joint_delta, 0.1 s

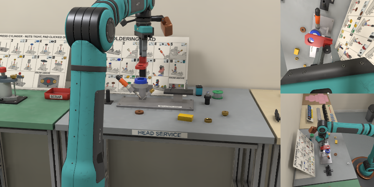R joints -15 6 82 0 92 56, 695 169 219, 0 1 -100, 66 75 1, 23. Camera -568 -568 468, 82 49 -28, 51 -86 0

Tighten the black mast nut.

R500499501498499720477
